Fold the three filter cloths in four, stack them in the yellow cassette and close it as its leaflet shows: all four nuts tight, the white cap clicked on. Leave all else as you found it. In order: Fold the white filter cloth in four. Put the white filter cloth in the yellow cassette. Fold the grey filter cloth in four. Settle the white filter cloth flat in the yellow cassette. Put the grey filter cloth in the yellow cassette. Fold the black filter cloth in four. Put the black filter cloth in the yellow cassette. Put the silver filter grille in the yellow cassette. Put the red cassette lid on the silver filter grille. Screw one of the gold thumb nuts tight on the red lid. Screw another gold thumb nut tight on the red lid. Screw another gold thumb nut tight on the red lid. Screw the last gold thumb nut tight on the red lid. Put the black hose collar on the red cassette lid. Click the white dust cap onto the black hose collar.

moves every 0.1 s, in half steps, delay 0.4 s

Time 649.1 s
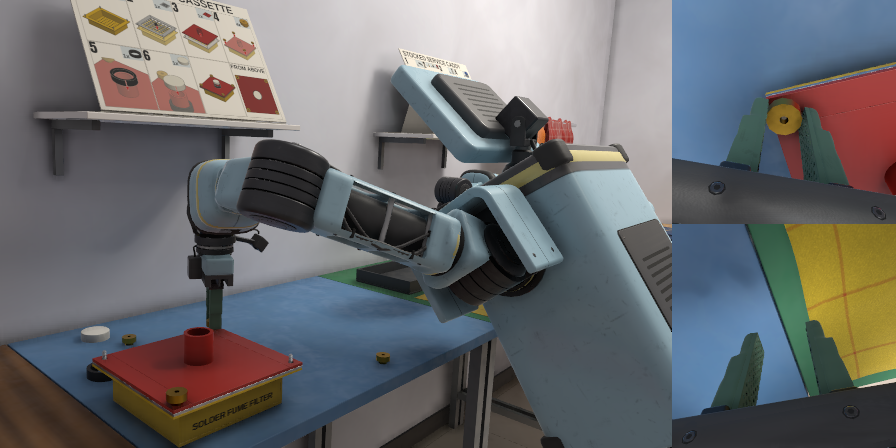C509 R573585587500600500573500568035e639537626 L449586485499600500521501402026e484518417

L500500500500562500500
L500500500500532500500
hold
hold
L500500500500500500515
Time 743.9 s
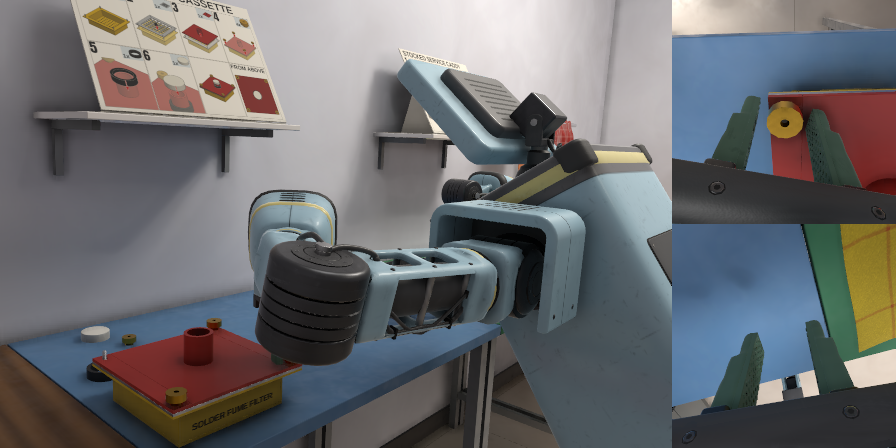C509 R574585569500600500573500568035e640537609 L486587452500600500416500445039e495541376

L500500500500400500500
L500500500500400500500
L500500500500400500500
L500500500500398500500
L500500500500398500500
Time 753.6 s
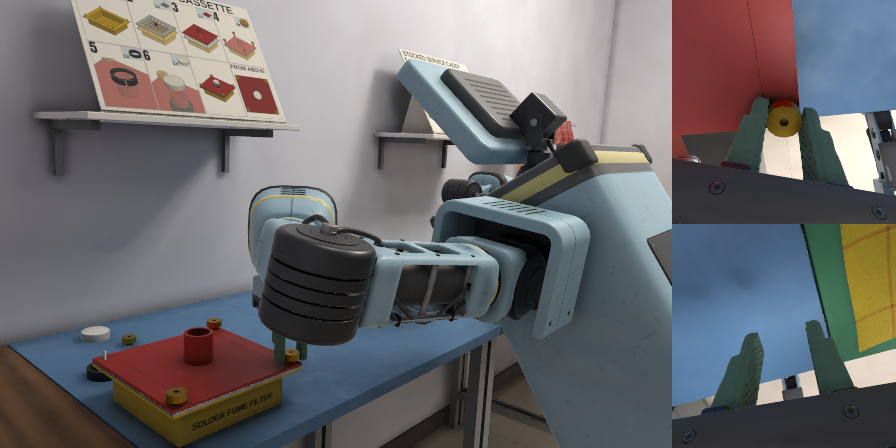C509 R574585569500600500573500568035e640537609 L486587452500600500590500545026e496536376

hold
hold
hold
hold
L500500500500500500513
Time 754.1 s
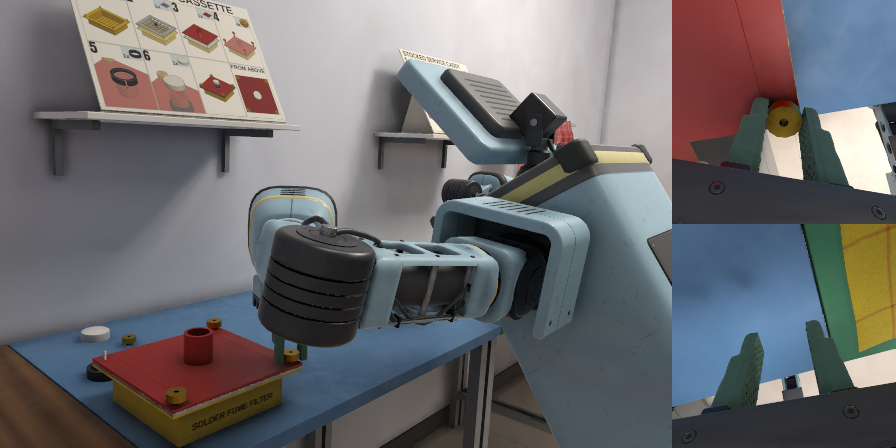C509 R574585569500600500573500568035e640537609 L486587452500600500591500541026e496536376

hold
hold
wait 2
L500500500500488500500
L500500500500454500500
L500500500500422500500
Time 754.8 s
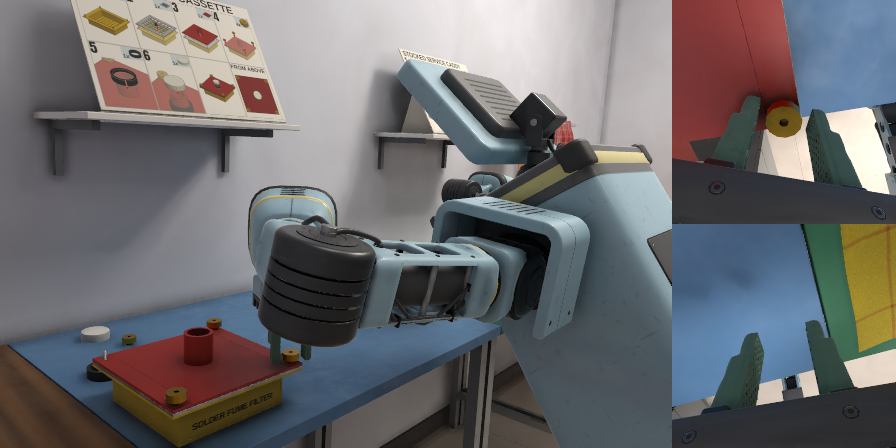C509 R574585569500600500573500568035e640537609 L486587452500600500591500541039e496536376

L500500500500418500500
L500500500500452500500
L500500500
hold
hold
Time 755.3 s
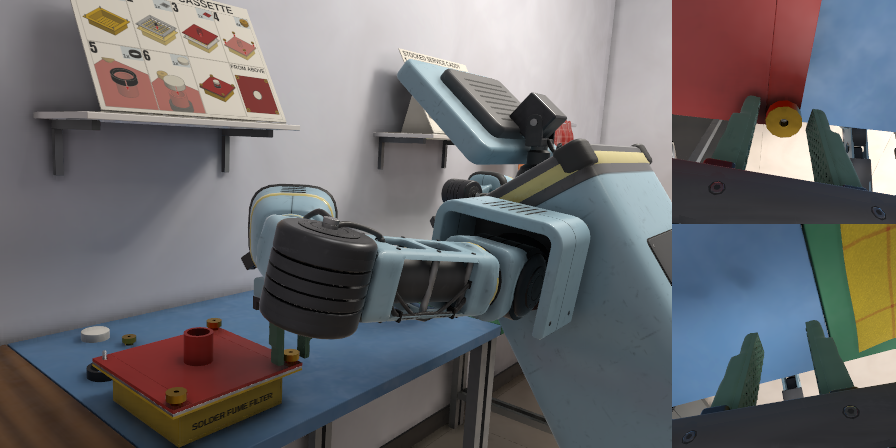C509 R574585569500600500573500568035e640537609 L486587452501600500564500577039e497534376

hold
L500500500500500500461
hold
hold
hold
hold
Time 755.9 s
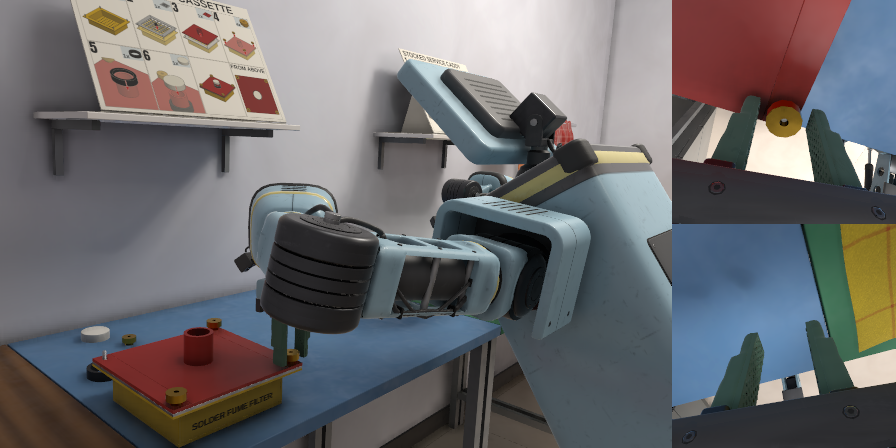C509 R574585569500600500573500568035e640537609 L486587452501600500559500581035e497533376

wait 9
L500500500500504500500
L500500500500512500500
L500500500500520500500
L500500500500522500500
L500500500500522500500
L500500500500522500500
L500500500500522500500
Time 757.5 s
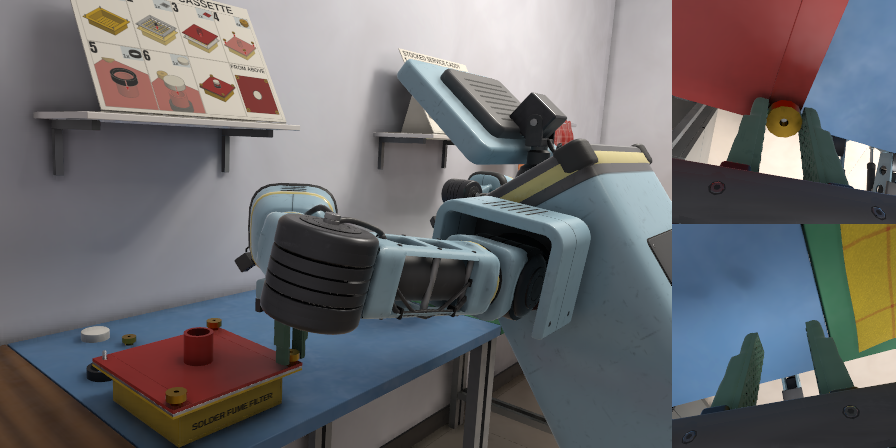C509 R574585569500600500573500568035e640537609 L486587452501600500563500578026e497534376

L501500499500522500500
L501500499500522500500
L500500500500522500500
L500500500500524500500
L500500500500520500500
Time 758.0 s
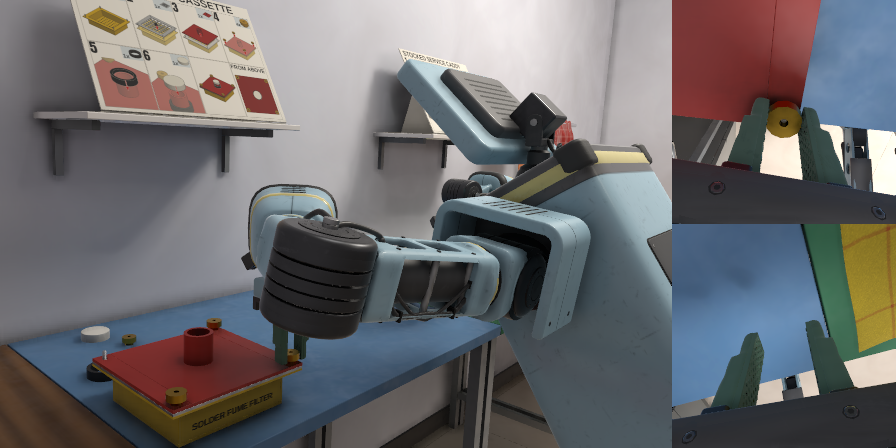C509 R574585569500600500573500568035e640537609 L486587452500600500577500563025e496535375

L500500500500514500500
L500500500500510500500
L500500500500510500500
L500500500500512500500
L500500500500512500500
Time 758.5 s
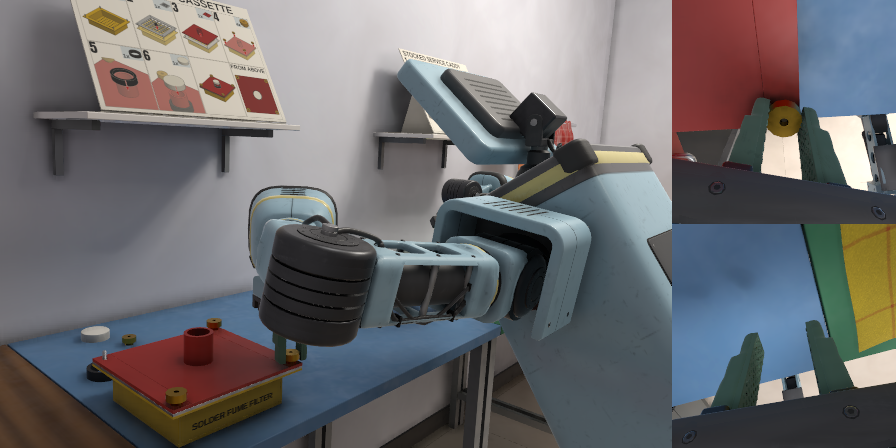C509 R574585569500600500573500568035e640537609 L486587452500600500587500549024e496536375

L500500500500510500500
L500500500500498500500
hold
hold
hold
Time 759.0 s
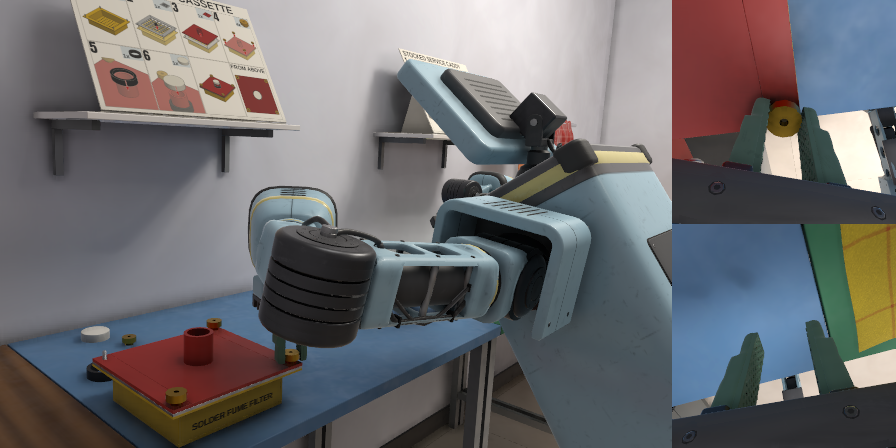C509 R574585569500600500573500568035e640537609 L486587452500600500590500543024e496536375

hold
L500500500500498500514
hold
L500500500500500500500
hold
hold
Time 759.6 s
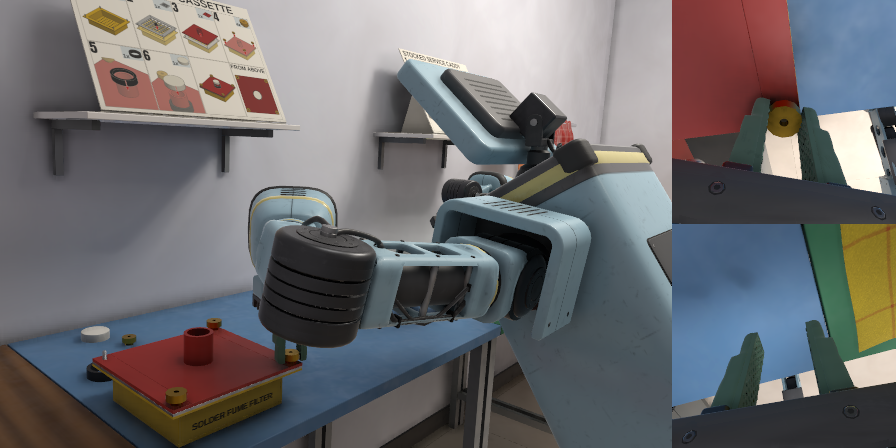C509 R574585569500600500573500568035e640537609 L486587452500600500590500544034e496536375

L500494500
L500490500500500500504
L500484500
L500480500
L499480501500494500500
L499484501500490500500
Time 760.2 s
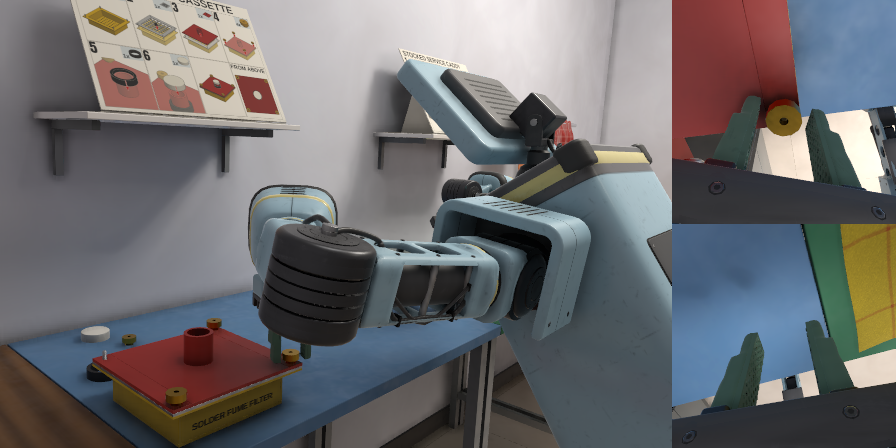C509 R574585569500600500573500568035e640537609 L486586452500600500590499544042e496535376

L497486503500488500500
L497488503500486500500
L499490501500486500500
L499490501500486500500
L499492501500488500500
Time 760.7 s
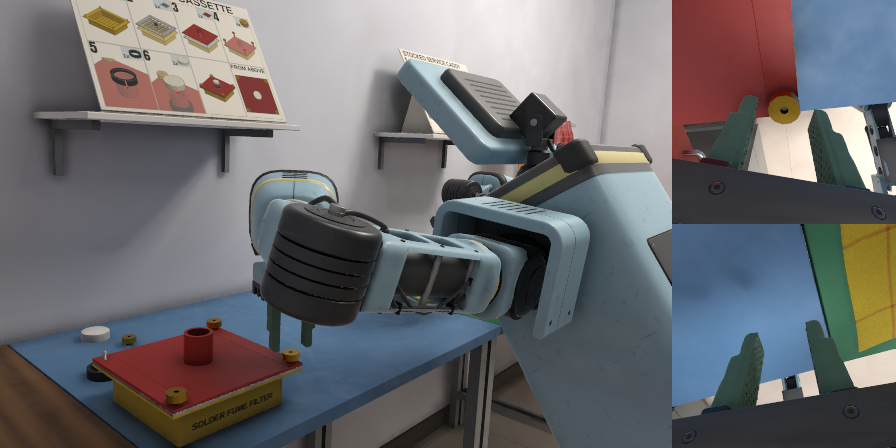C509 R574585569500600500573500568035e640537609 L485582452500600500587500550042e497530376

L499492501499490501500
L499494501500494500500
L499496501500496500500
hold
hold
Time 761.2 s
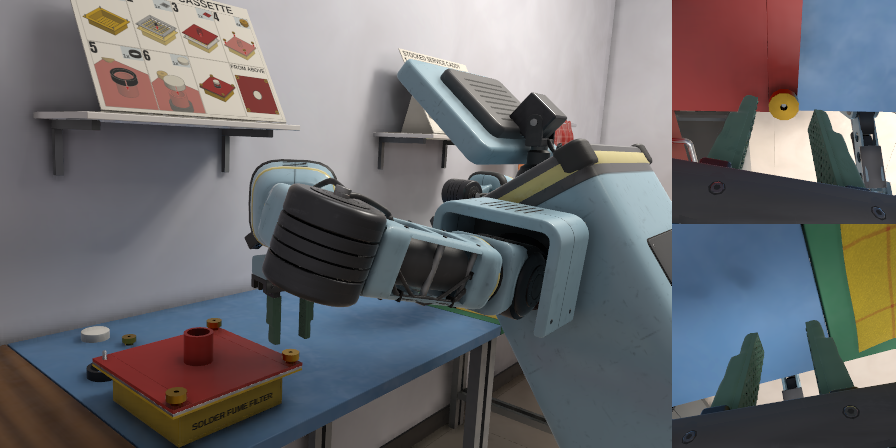C509 R574585569500600500573500568035e640537609 L485579453500600500580500559042e498526377

hold
B500501496
B502506486
B504512471
B506518456
B508522444
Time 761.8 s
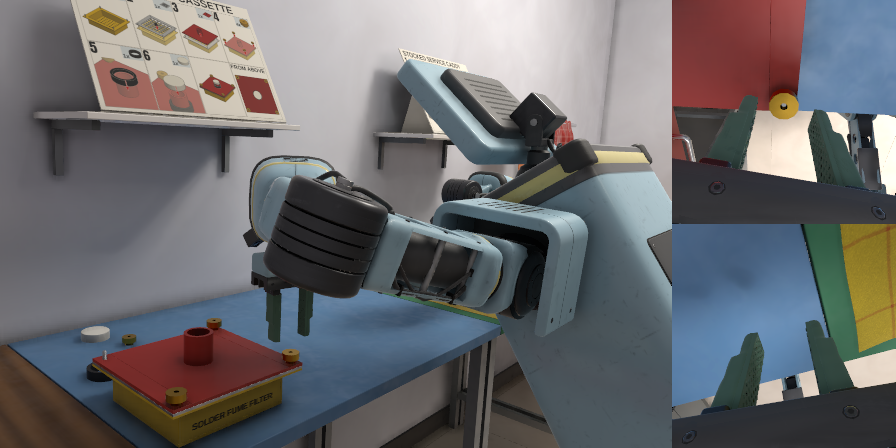C509 R574585569500600500573500568035e640537608 L485579453500600500579500561042e497525377

B509526434
B510528429
B510528428
B510528429
B509525435
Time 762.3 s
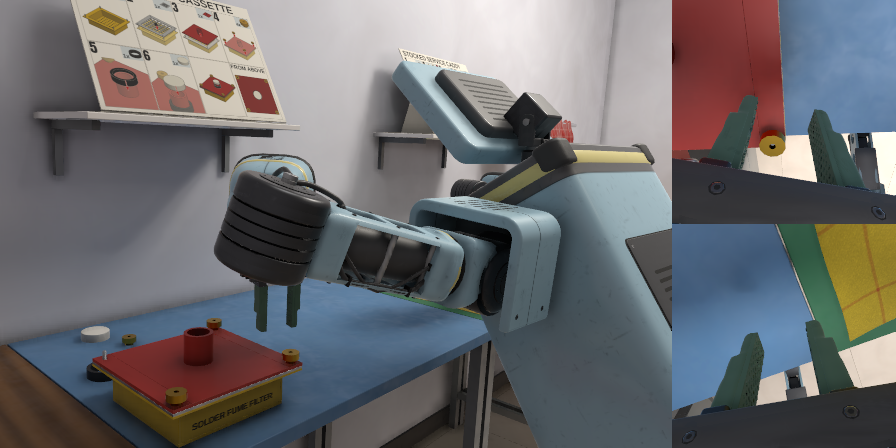C509 R582585569500600500583500556035e655537597 L476578468500600500588500548042e475525394

B508522444
B506517456
B504512470
B502506485
hold
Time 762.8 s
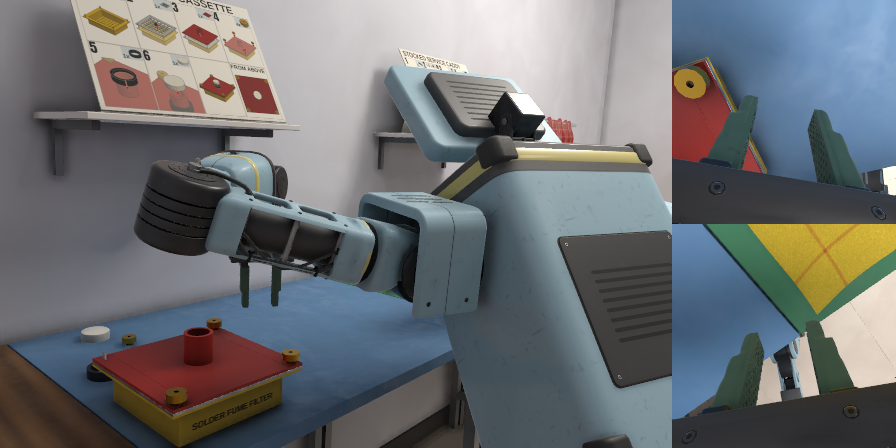C509 R596585568500600500594500533035e673537577 L467579497500600500597500524042e448525425

hold
hold
hold
hold
L489502500500496500500
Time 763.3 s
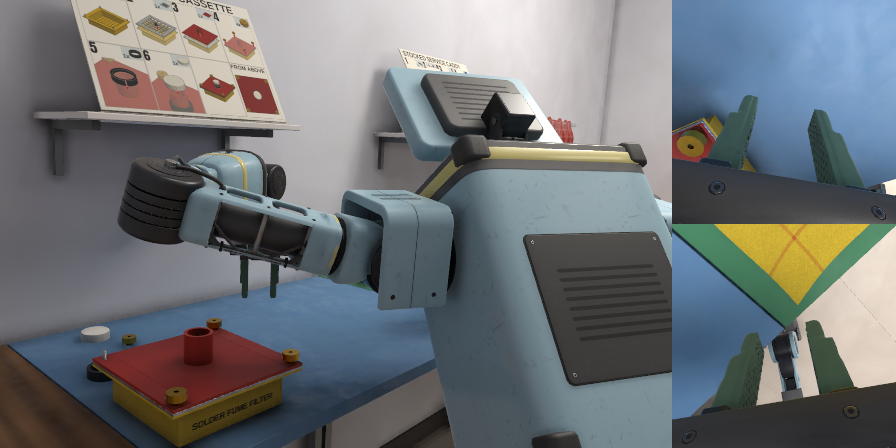C509 R599585567500600500597500526035e676537572 L466579506500600500599500517042e443525432

L478506501500494500500
L465510502500490500500
L452514502500486500500
L438516505500480500500e501508492
L428518503500478500500e506486489
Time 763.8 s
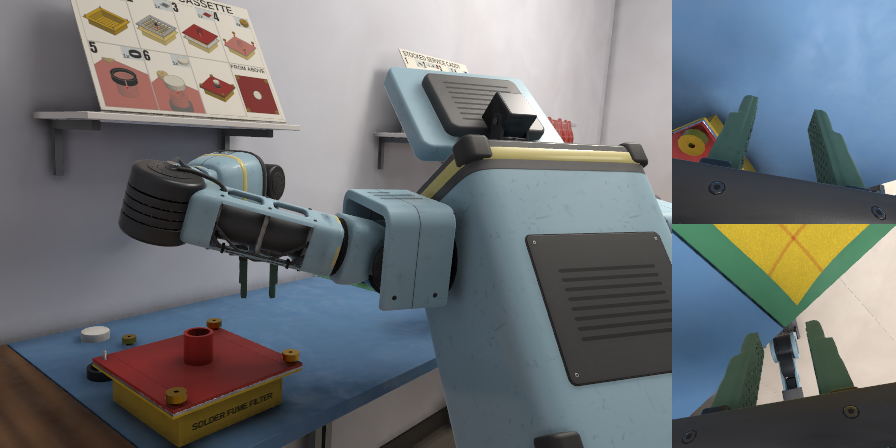C509 R600585567500600500597500526035e676537572 L464579506500600500598500519042e442527432

L424518504499476502500
L424518504499476502500
L424520504500476500500
L426520505502478501500
L426520505501478503500
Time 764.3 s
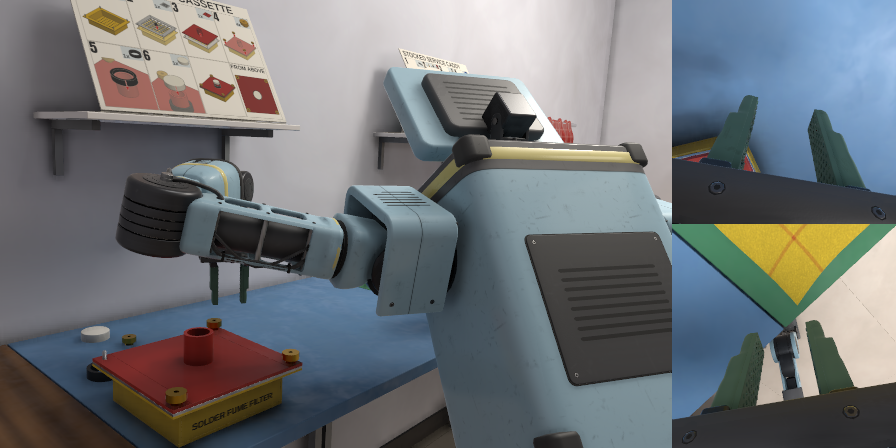C509 R600585567500600500597500526035e676537572 L448583507500600500593500536042e442530430

L426522505499478502500
L428524505500480500500
L428526505500480500500
L428524505501480503500
L430524506501482503500
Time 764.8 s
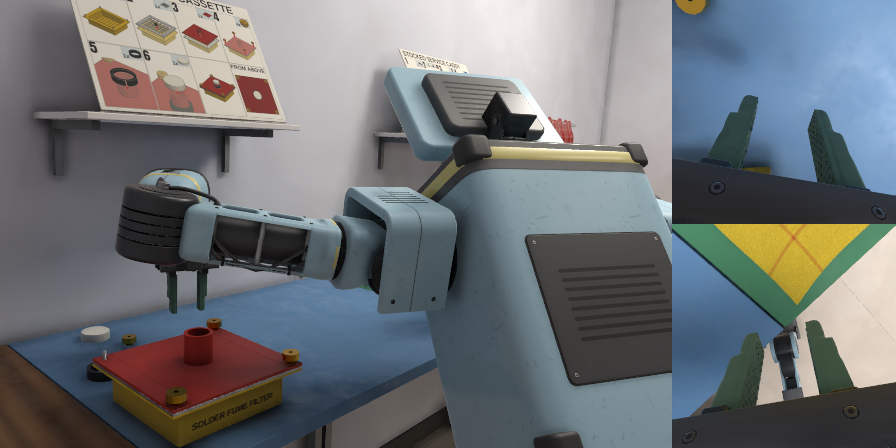C509 R600585567500600500597500526035e676537572 L427589508500600500583500555042e441534432

L438522505501484503500
L447518504500486500500
L462512505500488500500
L473510503
L485506501501496503500
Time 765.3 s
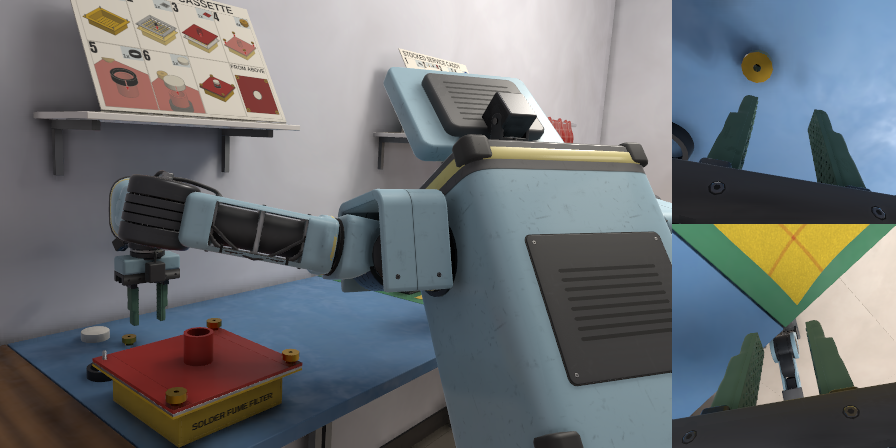C509 R599585567500600500597500526035e676537572 L409596509500600500572500569042e440529440

hold
L500500500500500500500
hold
hold
hold
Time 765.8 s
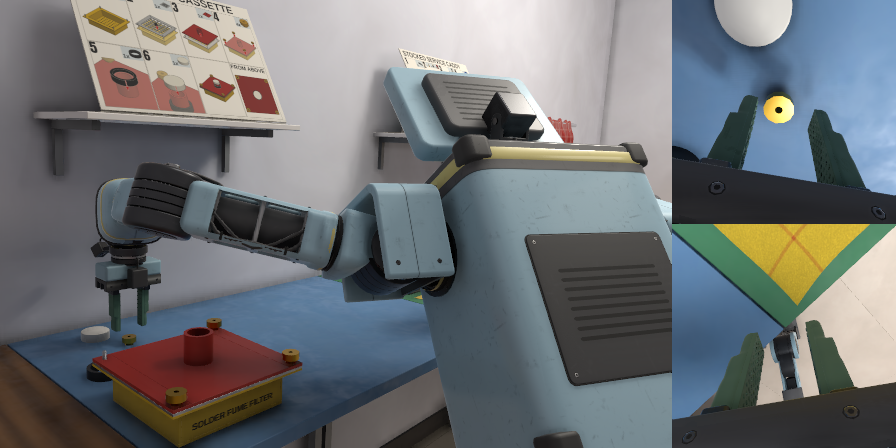C509 R599585567500600500597500526035e676537572 L402598509500600500568500574042e440527444

L501502498
L501506496
L501508496
L500510496500498500496
L500510496
L501510496
L501510498
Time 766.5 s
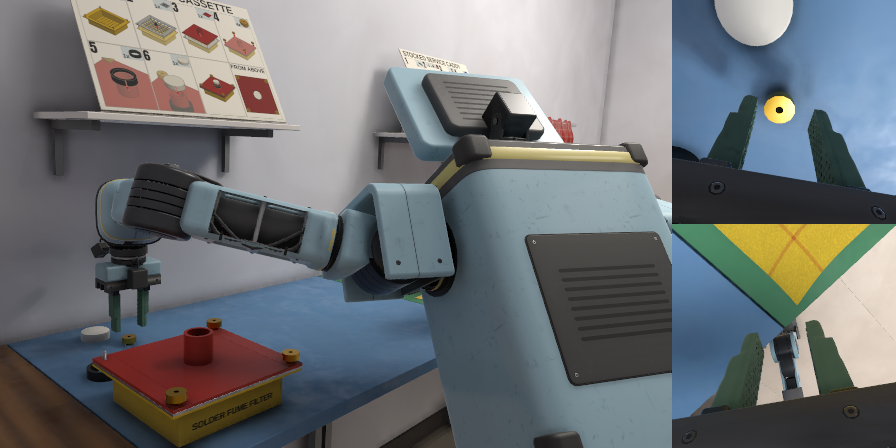C509 R599585567500600500597500526035e676537572 L403599509500600500568500573042e440528444

L501512498
L501512498
L500512500501500498497
L500510500
L500508500
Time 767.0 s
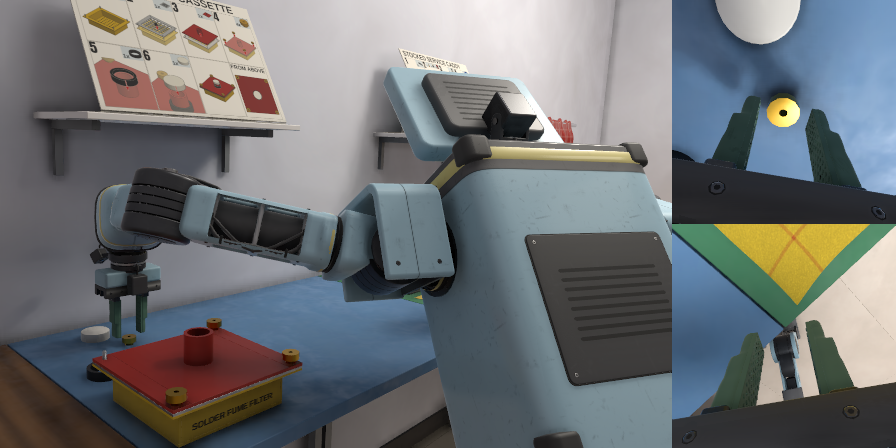C509 R600585567500600500597500526035e676537572 L403602508500600500567500574038e439529443

hold
L500502500
hold
hold
L500500500500500500497
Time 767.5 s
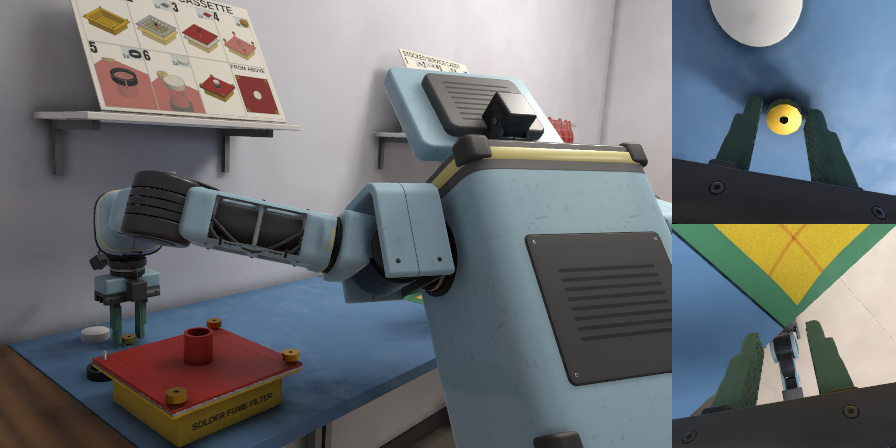C509 R599585567500600500597500526035e676537572 L403604508501600500567500574035e439530443

hold
L500502500
L497504501499502502500
hold
L499502502
L500500500500500500497
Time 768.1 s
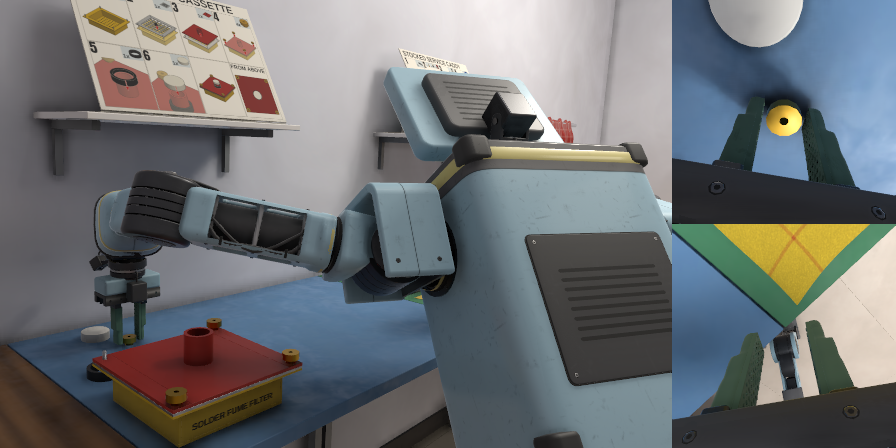C509 R599585567500600500597500526035e676537572 L403604508501600500567499574032e439530443

L500500500
hold
hold
hold
L500500500500500500494
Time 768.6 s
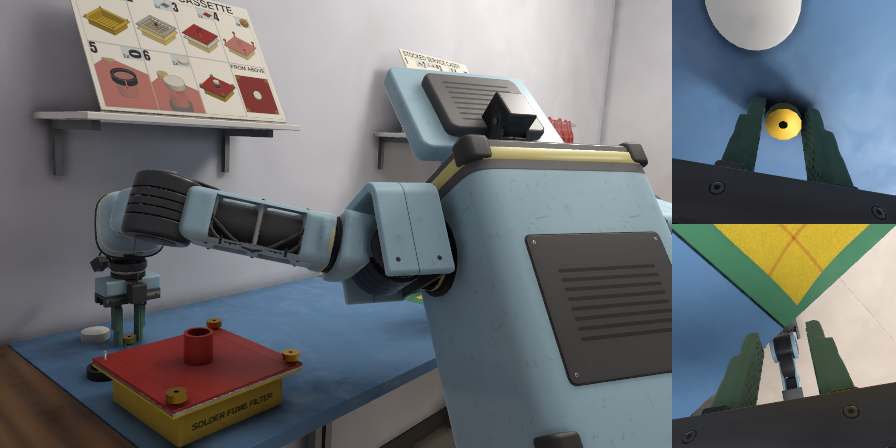C509 R599585567500600500597500526035e676537572 L402605508500600500568500573029e439530444

hold
L500500500500500500494
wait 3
L501490498
L501476498
L501462496
L503454492500498500500
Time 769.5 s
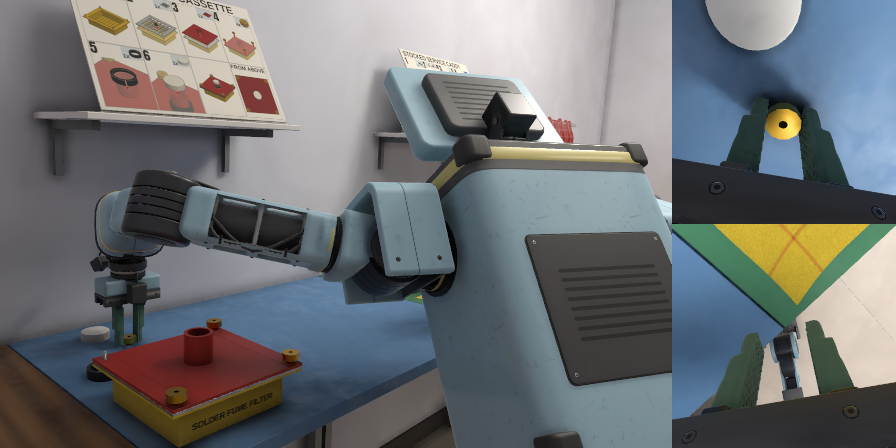C509 R599585567500600500597500526035e676537572 L402605508500600500568500573026e439530444

L505450481
L508450467
L507462462e506528455
L507478469e505518468
L508486471e508498473
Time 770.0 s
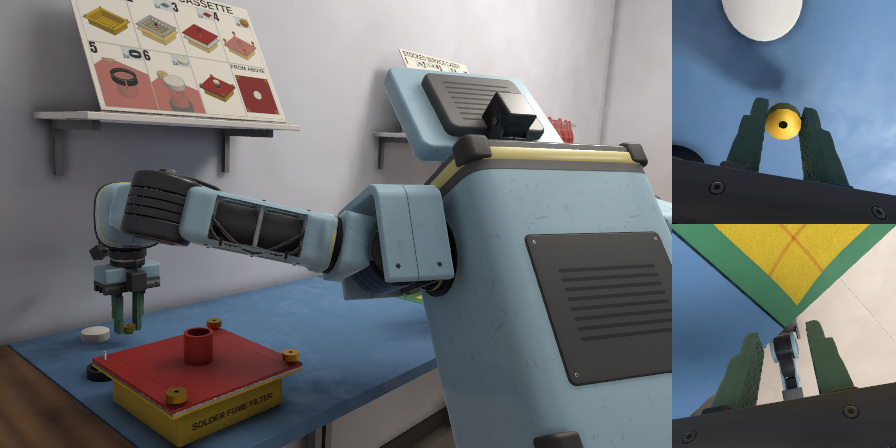C509 R600585567500600500597500526035e676537572 L403597507500600500567500574026e440530439

L507486470e512476474
L507482464e517458472
L512476449
L517470436
L517468430
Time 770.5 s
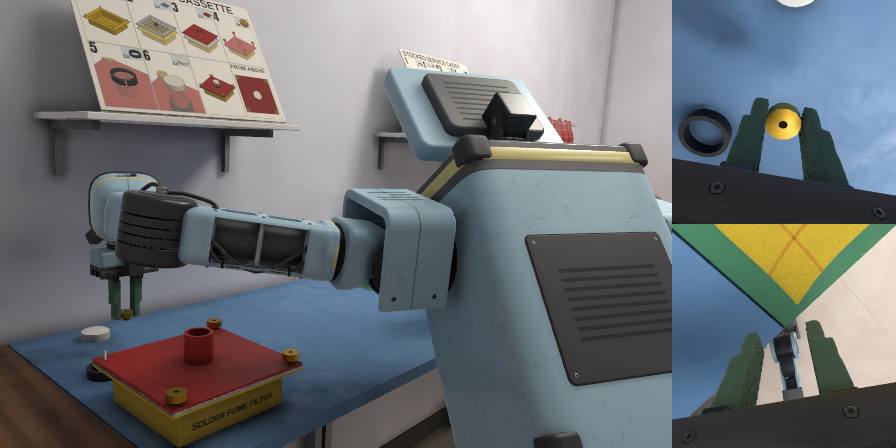C509 R599585567500600500597500526035e676537572 L405589499500600500568500574026e442532430

L517470430
L515474429
L516480427
L515486425
L515490425500498500500
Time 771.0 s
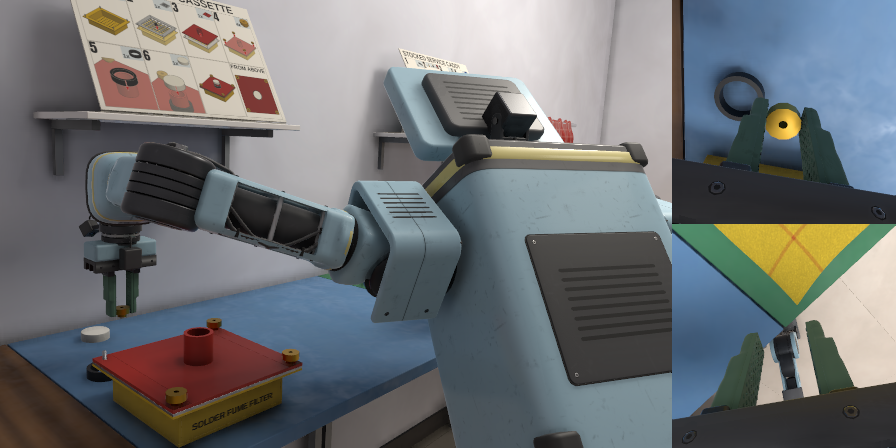C509 R600585567500600500597500526035e676537572 L408582484499600500568500573026e452516418

L515490425
L512492428
L511494436
L510496448
L507496462
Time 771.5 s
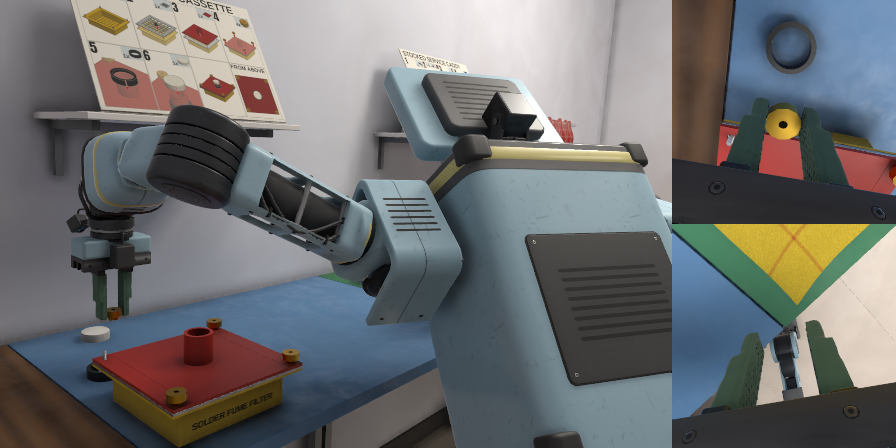C509 R599585567500600500597500526035e676537572 L412578464499600501567500574026e465508405

L503496474
L502498488
L501498496498500499500
L500500500
hold
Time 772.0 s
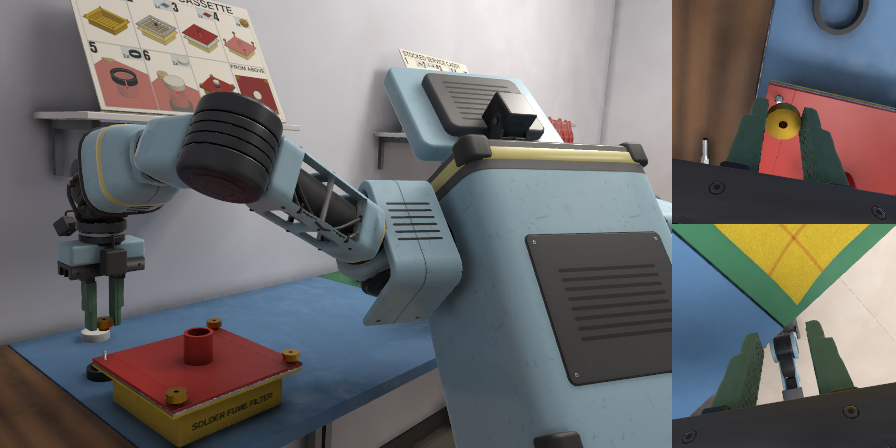C509 R600585567500600500597500526035e676537572 L415576450499600500567500574026e472506398

hold
L500502500
L501506503
L501508503
L501510503
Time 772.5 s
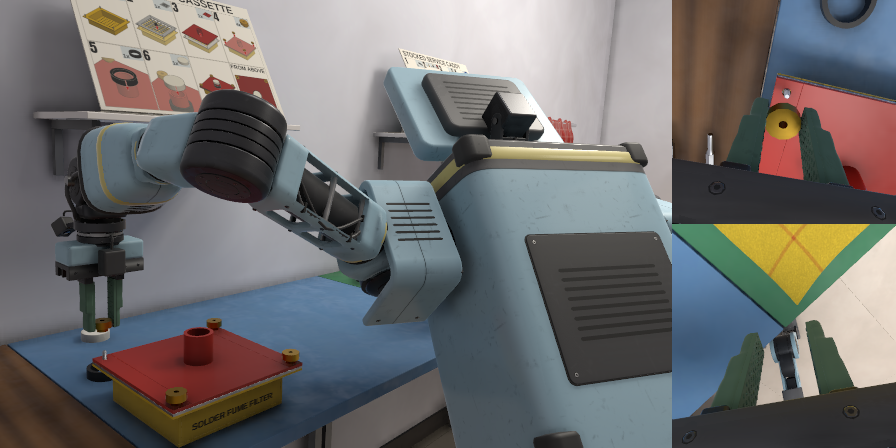C509 R599585567500600500597500526035e676537572 L415576449500600500567500574026e472506399

L501510503
L502512501
L502512501
L502512501503500499500
L502510501
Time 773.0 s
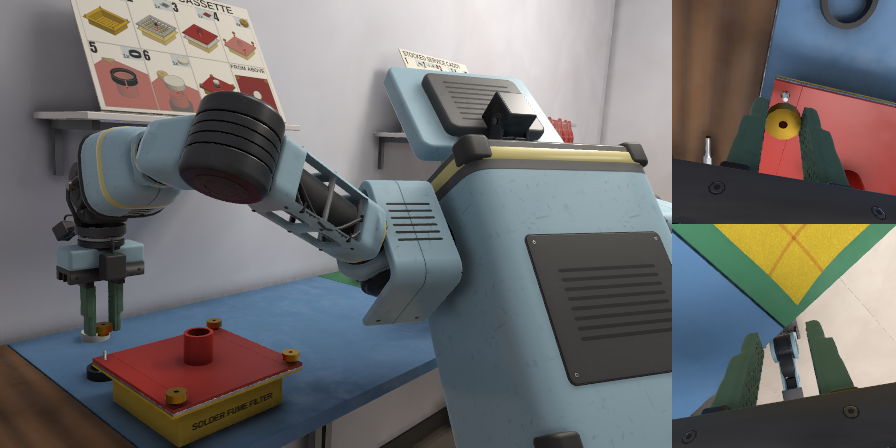C509 R599585567500600500597500526035e676537572 L415579449500600500567500574026e472507399

L500510500
L499508502
L499506502
L500504500
hold
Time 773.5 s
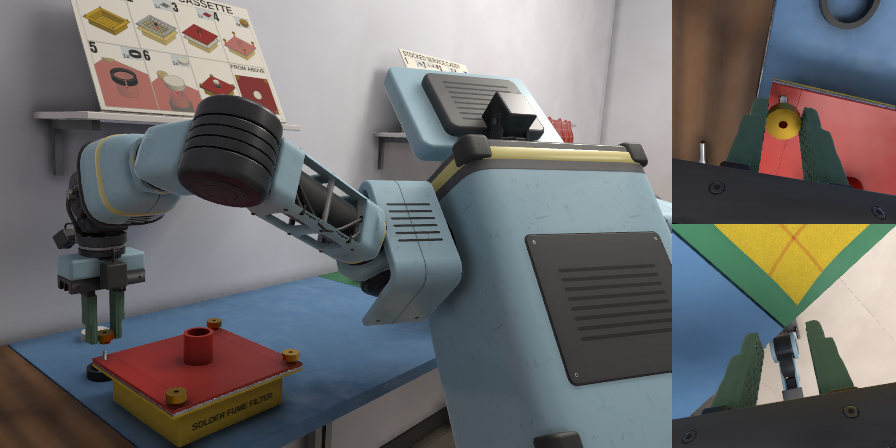C509 R599585567500600500597500526035e676537572 L416582449500600501567499574026e471508398

hold
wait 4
L501500498497502501500
L501502498
L503502499
hold
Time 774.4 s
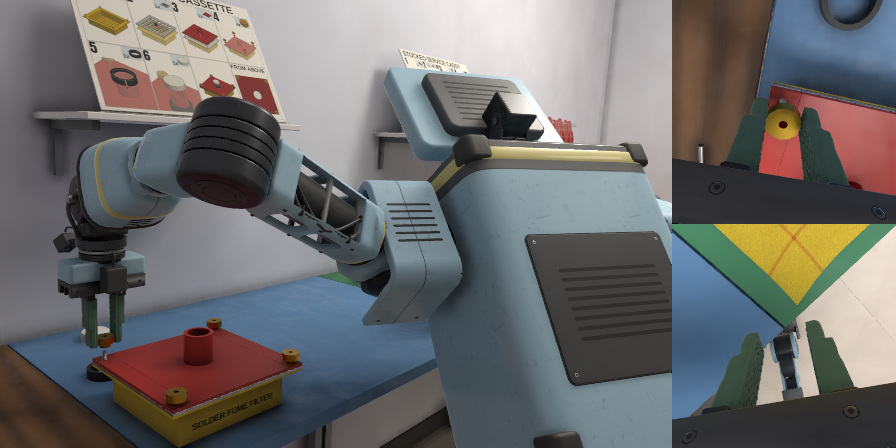C509 R599585567500600500597500526035e676537572 L416583450500600501567499574026e471508399

L500502500
L500504500
L500504500
L500502500
L500502500
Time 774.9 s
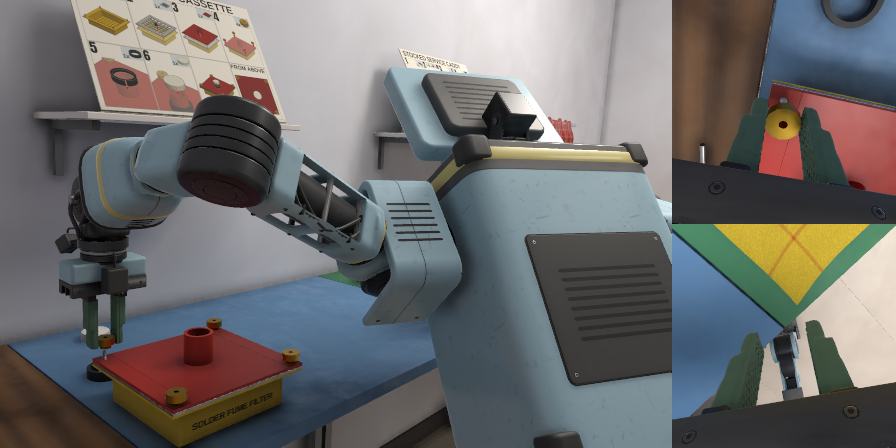C509 R599585567500600500597500526035e676537572 L416583449500600500568500573026e471508399

L500504500
hold
L499502502
L500502500
L500504500
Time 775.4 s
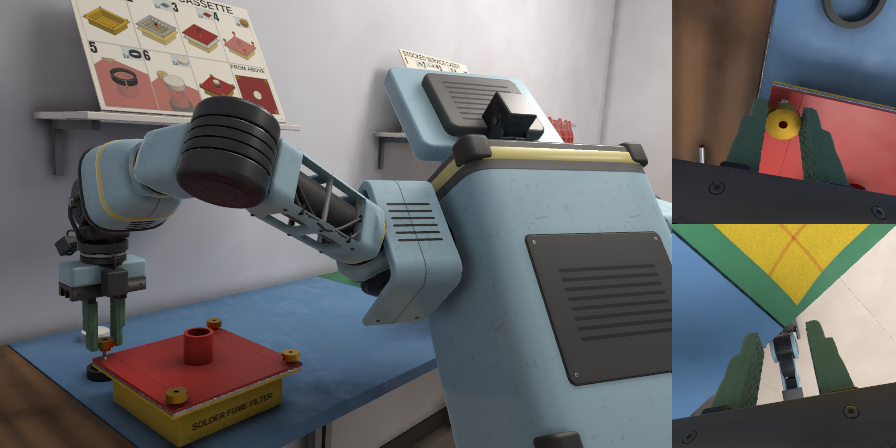C509 R599585567500600500597500526035e676537572 L416584449500600500568500573026e471508399

hold
L500500500
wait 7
L500502500
hold
L500502500500502500500
L500504500500516500500
L500504500500530500500
L500502500498536499500
L500502500498538499500
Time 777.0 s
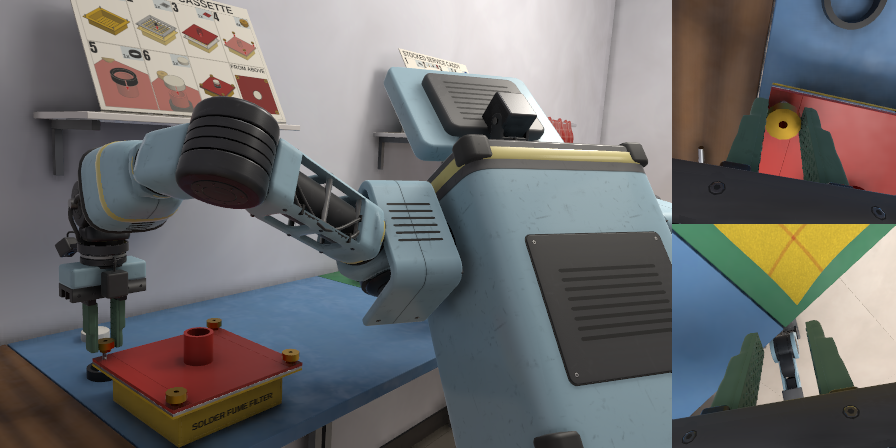C509 R600585567500600500597500526035e676537572 L416584449500600500568501573026e471508399

L500504500501538498500
L500502500501538498500
L500502500500538500500
L500502500500538500500
L502504501500538500500
